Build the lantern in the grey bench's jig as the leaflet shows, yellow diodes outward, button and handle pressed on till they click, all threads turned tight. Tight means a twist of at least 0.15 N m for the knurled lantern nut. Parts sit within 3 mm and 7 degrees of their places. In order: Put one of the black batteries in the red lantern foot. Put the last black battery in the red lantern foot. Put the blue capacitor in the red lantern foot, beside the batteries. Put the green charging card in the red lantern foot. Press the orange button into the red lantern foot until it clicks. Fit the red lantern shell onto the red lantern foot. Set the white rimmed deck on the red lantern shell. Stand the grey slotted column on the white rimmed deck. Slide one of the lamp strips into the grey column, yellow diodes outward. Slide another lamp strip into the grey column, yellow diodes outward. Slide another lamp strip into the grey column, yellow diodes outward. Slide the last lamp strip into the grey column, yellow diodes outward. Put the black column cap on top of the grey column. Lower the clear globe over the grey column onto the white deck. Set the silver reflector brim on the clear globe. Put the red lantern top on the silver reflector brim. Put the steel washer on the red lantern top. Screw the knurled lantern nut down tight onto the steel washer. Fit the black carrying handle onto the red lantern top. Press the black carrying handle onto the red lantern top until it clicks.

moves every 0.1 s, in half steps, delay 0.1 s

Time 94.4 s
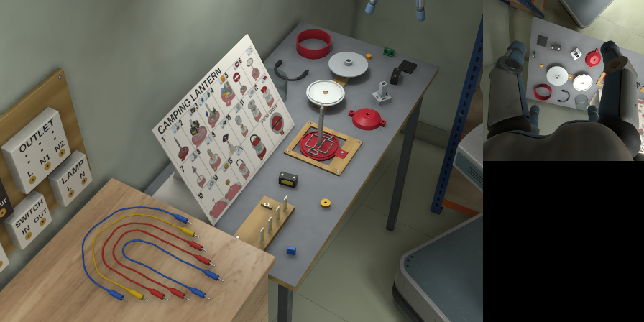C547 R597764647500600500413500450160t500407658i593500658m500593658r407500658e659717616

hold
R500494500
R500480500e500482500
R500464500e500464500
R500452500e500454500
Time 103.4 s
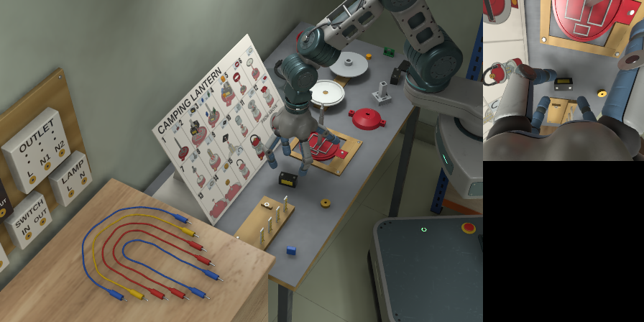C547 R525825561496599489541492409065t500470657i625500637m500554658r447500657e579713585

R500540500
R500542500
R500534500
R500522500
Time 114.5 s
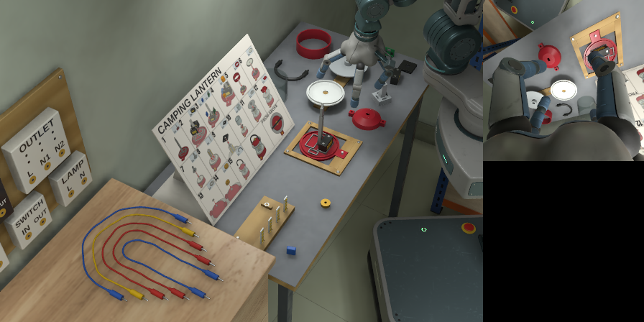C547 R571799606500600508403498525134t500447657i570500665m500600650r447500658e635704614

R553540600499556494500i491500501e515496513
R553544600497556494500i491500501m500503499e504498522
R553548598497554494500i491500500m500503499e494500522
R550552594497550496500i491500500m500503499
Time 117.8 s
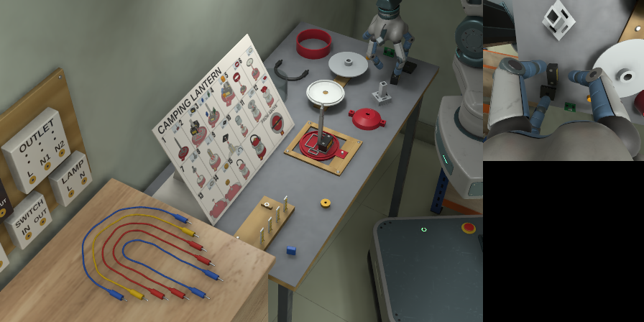C547 R599825657510599496460508591158t500447657i525500660m500623638r447500658e631707630

Rm500502498
Ri499500499m500502498
Ri499500499m500502498
Ri499500499m500501499
R500508500i499500499m500501499
R498522500500500502500m500501499
R498534500
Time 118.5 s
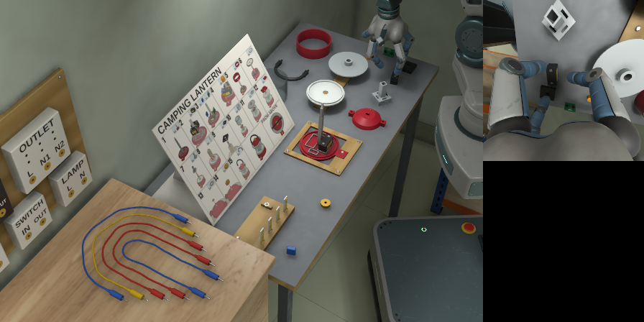C547 R599826658510599496460508592160t500447657i522500658m500627635r447500658e631707631

R498542500
R500538500502500502500m500501499
R500528500
R500516500m500501499
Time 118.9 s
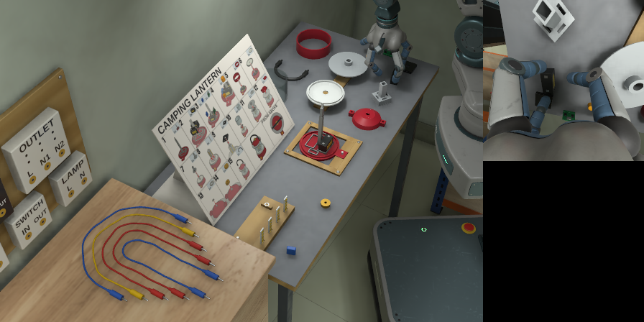C547 R599834658509600496460507592160t500447657i522500658m500628634r447500658e626710634

R500506500500500500500m500501499
Rm500501499
Rm500501499
Rm500501499
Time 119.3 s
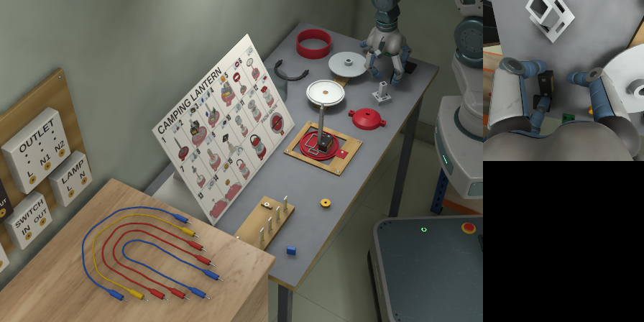C547 R599836658509600497460507592160t500447657i522500658m500629633r447500658e624710635

Rt500509500r506500500
Rm500501499
Rt500509500r506500500
Rt500506500r506500500
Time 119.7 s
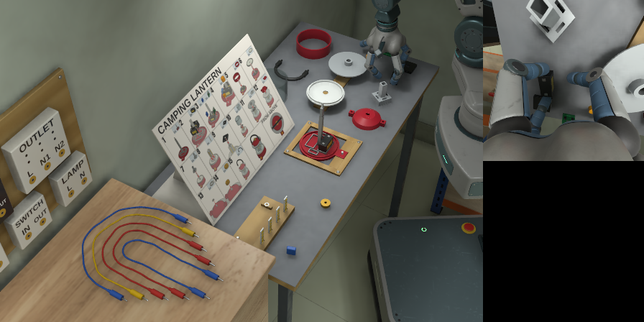C547 R599835658509600497460507592157t500454658i522500658m500630632r451500658e624710635

Rr506500500
Rr506500500
Rt500503500r506500500
Rt500505500r507500499
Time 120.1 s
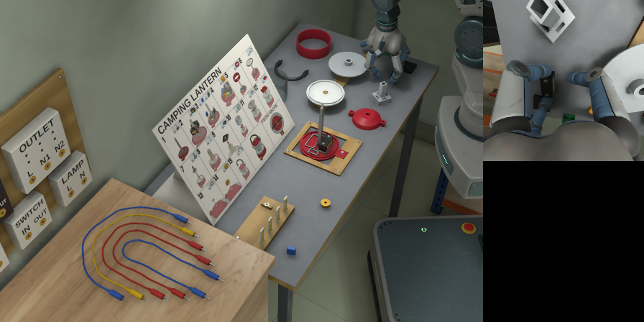C547 R599835658509600497460507592154t500458658i522500658m500630632r455500658e624710635

Rt500506499r508500499
Rt500506498
Rt500506497
hold
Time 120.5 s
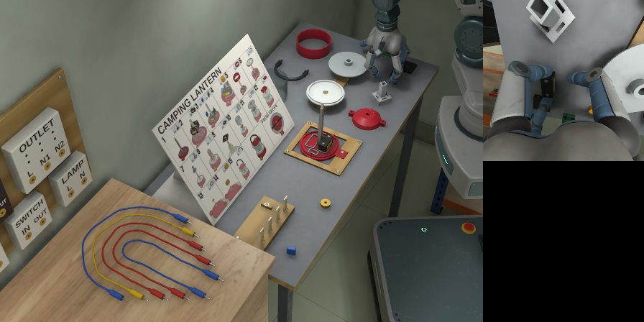C547 R599835658509600497460507592152t500459658i522500658m500630632r455500658e624710635

hold
hold
R500484498
R495464495
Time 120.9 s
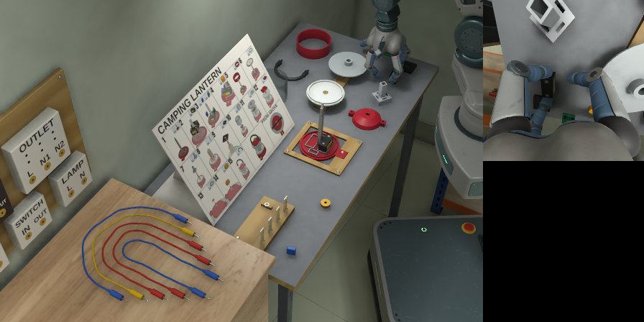C547 R599835658509600497460507592151t500460656i522500658m500630632r455500659e624710635

R477440484500502500500
R452426472
R427426459500504498500
R413432449500506498500
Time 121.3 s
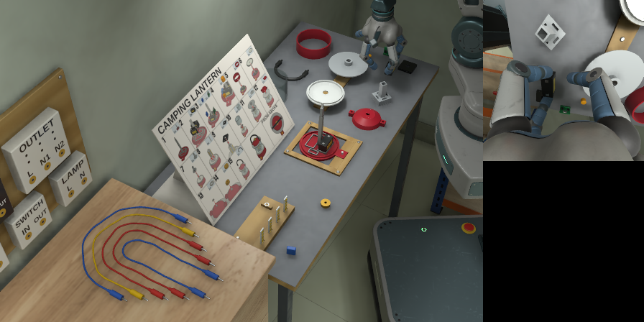C547 R592822654509600497461506592151t500460656i522500658m500630632r455500659e629707629

R406438444498506500500e476496478
R406440443498506500500e470500483
R407444436498506500500
R407448430500506498500
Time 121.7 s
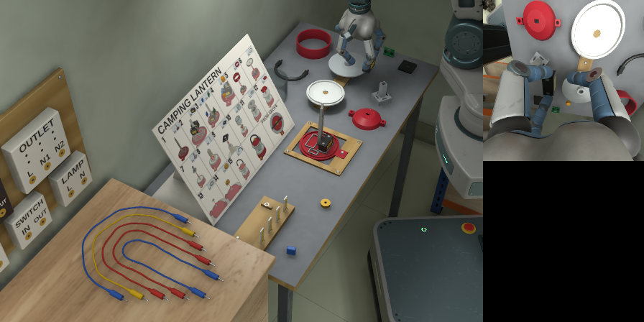C547 R573809642509600496466507594151t500460656i522500658m500630632r455500659e625705623

R412452423500506500500
R417458416500506500500
R422464411498506500500
R427468404498506500500
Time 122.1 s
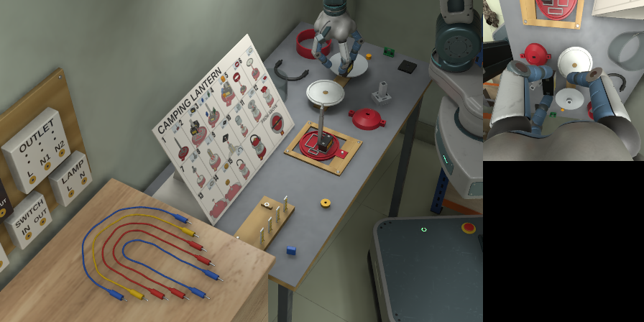C547 R555799626509600496470506595151t500460656i522500658m500630632r455500659e616706617

R434474398500506500500
R440480395500506500500
R443496401
R451512412498504500500
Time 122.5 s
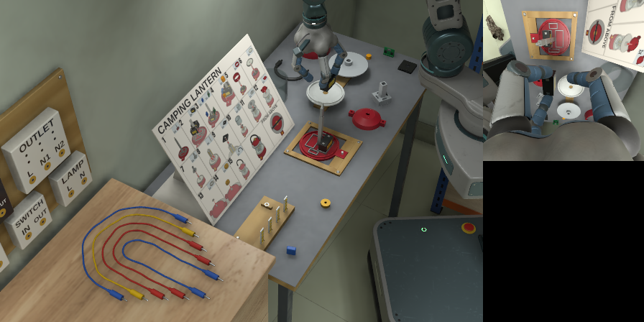C547 R541794604509600496475506597151t500460656i522500658m500630632r455500659e605706610

R464534438
R478552461e461514489
R491562483e471516497
R497562496e476514501
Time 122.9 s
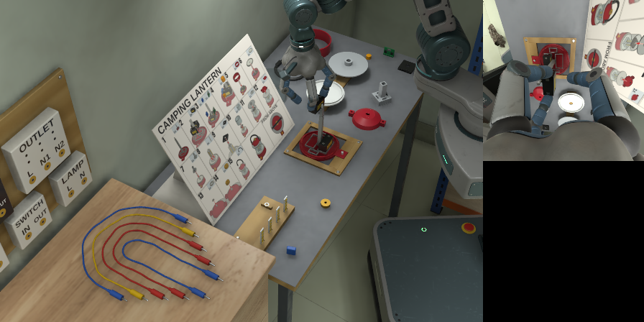C547 R534803592509599495476507597151t500460656i522500658m500630632r455500659e594709604

R500560500
R500558502500502500500
R500558502
R500556500
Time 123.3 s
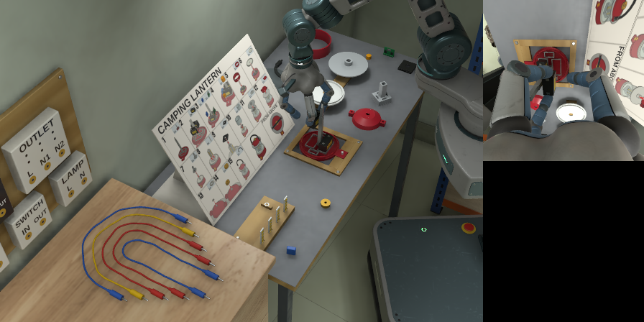C547 R534816592510599495477507597151t500460656i522500658m500630632r455500659e589712604

R500556502
R500554502
R500546500
R500534500
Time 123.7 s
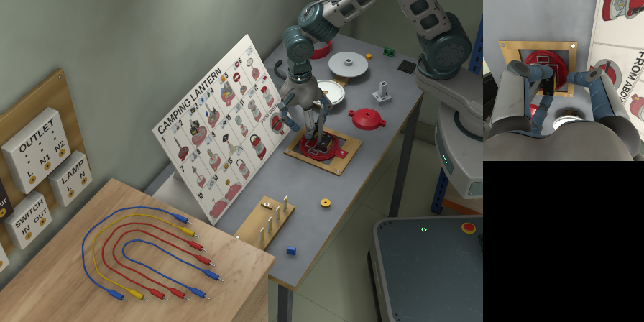C547 R534827592510599495477507597151t500460656i522500658m500630632r455500659e583715603

R500518500
R500506500
hold
hold
hold
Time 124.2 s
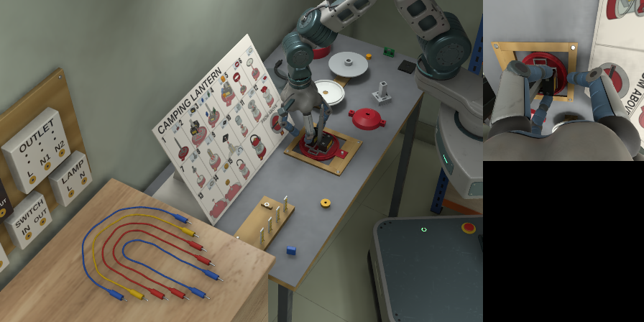C547 R534831592510599495477507597151t500460656i522500658m500630632r455500659e580717603

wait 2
R499500496502492500500
R499500492504486499500
R497504493502488500500
R497508496
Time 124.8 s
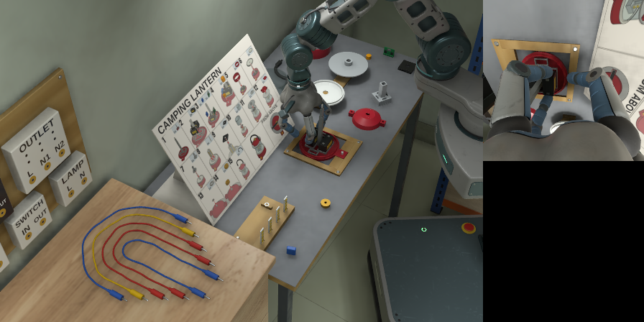C547 R534831591510599497471506596151t500460656i522500658m500630632r455500659e580717601

hold
hold
hold
hold
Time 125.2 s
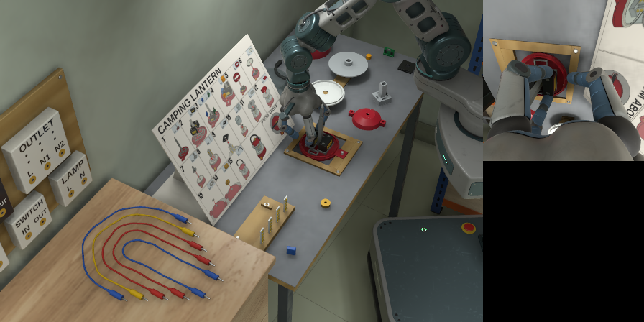C547 R533832591510599497470506595151t500460656i522500658m500630632r455500659e579718601

hold
hold
R500502500502500500500
R500506500504500501500
hold
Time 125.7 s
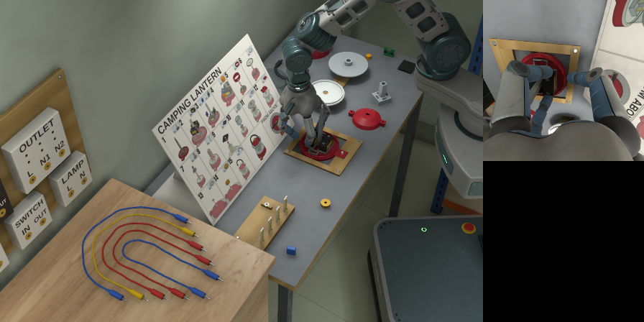C547 R533832591510599498470505595151t500460656i522500658m500630632r455500659e579718601

hold
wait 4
Rt500491500r494500500
hold
Rt500491500r493500500
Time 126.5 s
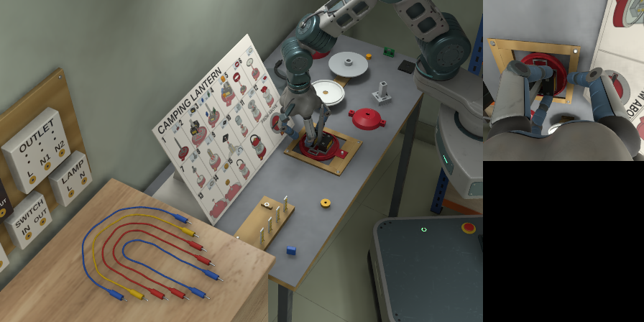C547 R533832591510600499470504595152t500460656i522500658m500630632r454500659e579718600

Rt500491500
Rt500495501r499500500
Rt500498501r500500499
hold
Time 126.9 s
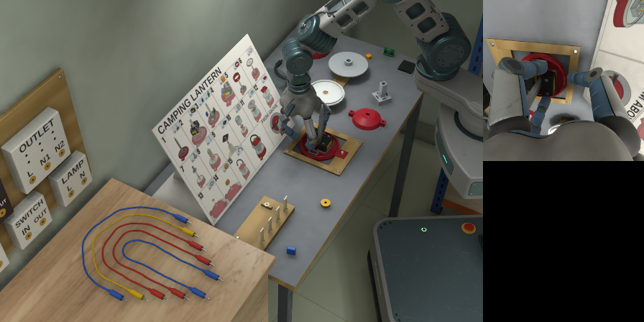C547 R533832591510600499470504595160t500448656i522500658m500630632r448500659e579718600

hold
hold
R500484500
R502470500
R502466500
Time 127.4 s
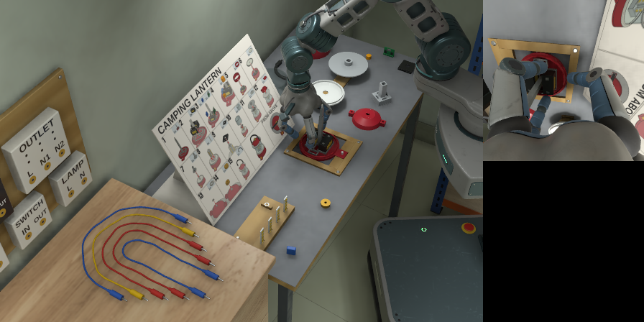C547 R533830591510600499470504595160t500448657i522500658m500630632r448500658e579717600

R500472500
R498484500
R500494500
hold
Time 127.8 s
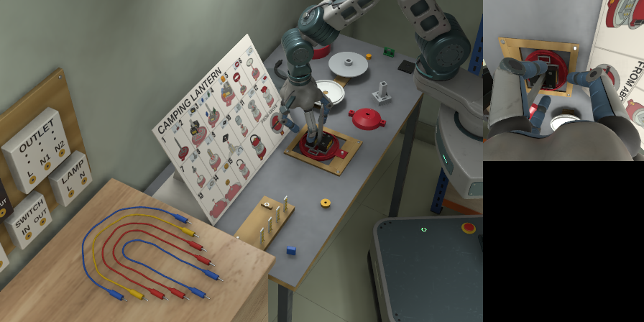C547 R533825591510600499470504595160t500448657i522500658m500630632r448500658e583715601

hold
R500480500
R500454500
R500420498500498500500
R497398493500492500500
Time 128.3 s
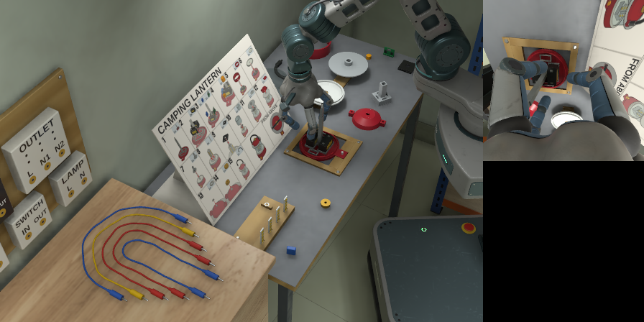C547 R533821591509600499470504595160t500448657i522500658m500630632r448500658e585713601

R482396469500476498500
R465412442499462496500e491502475
R449446412499452496500
R445480394499444496500
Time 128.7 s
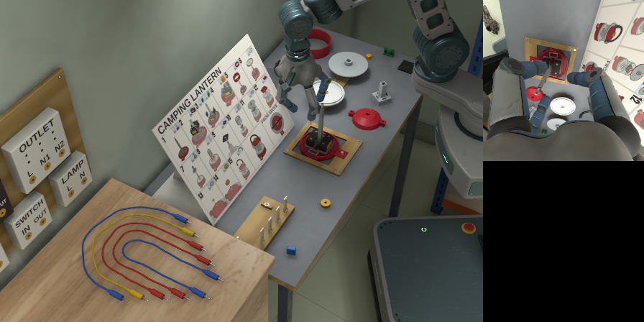C547 R530801585510600500456504590160t500448657i522500658m500630632r448500658e590710599

R453508381500440498500
R464524376500436498500
R479532376500434498500
R489538376500432498500
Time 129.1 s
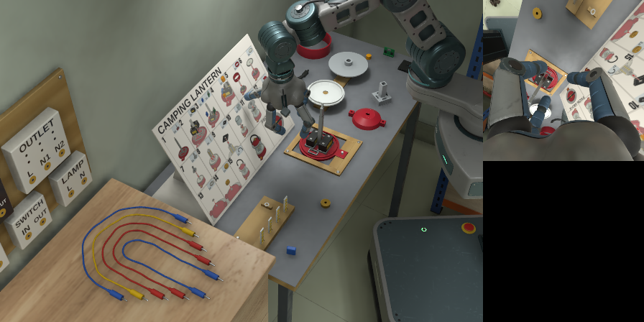C547 R520800562511599504423506564160t500448657i522500658m500630632r448500658e578716585

R495542377500432498500
R497542378500432498500
R502544380500434498500e478546415
R504546379500434498500
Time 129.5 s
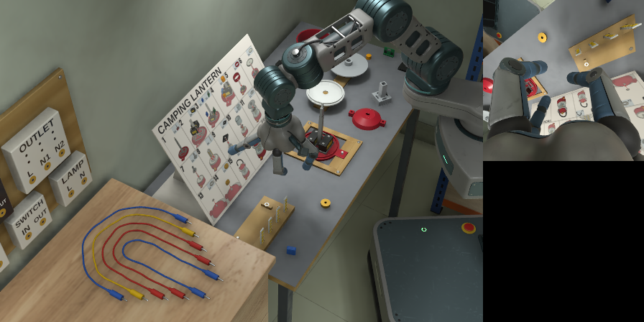C547 R518808537511599509402509519160t500448657i522500658m500630632r448500658e571723567

R506546381500438498500
R504546381500442500500
R504544391500450500500
R505538406500460500500
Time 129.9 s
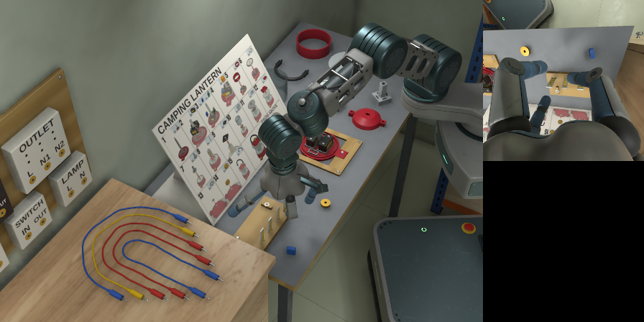C547 R519818512508599513404511474160t500448657i522500658m500630632r448500658e567733547

R502530426500472500500
R502522447500480502500
R501514463500488502500
R500510467500490502500
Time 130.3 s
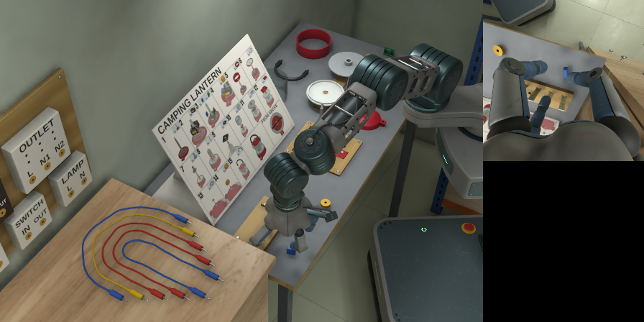C547 R520825496505599516412512454160t500448657i522500658m500628634r448500658e567740533

R501508473500490500500m500504496
R502504479
hold
hold
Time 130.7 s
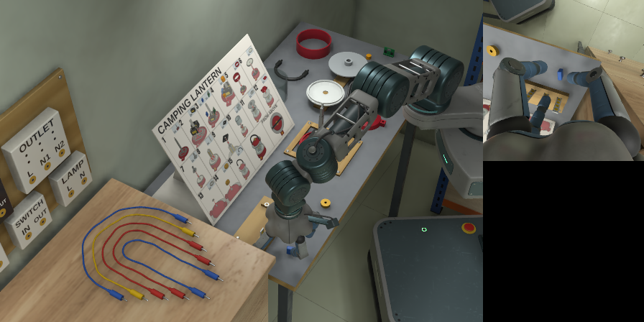C547 R520826493504599516412512453151t500448657i522500658m500619643r448500658e567742530

hold
Rm500507494
hold
hold
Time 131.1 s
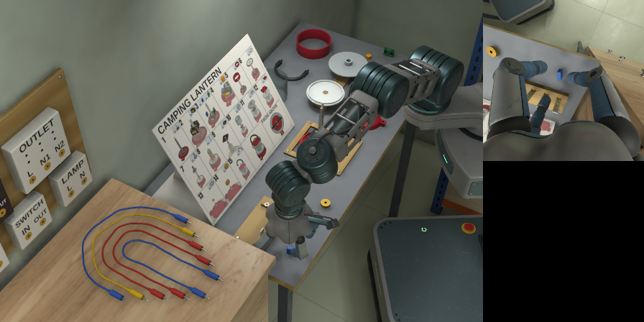C547 R520826493504599516412512454151t500448657i522500658m500618643r448500658e567742530

R499500492
hold
Rm500506495
R500500492t500507501i503500500m500502498r506500500
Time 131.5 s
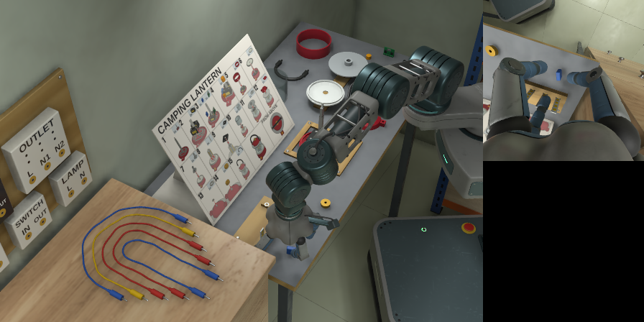C547 R520826492504599516413512452148t500448657i522500658m500616645r448500658e567742529

Ri508500503
Rt500508500
Rt500508500i508500502m500505496r505500500
Rt500508500i508500502m500505496r505500500
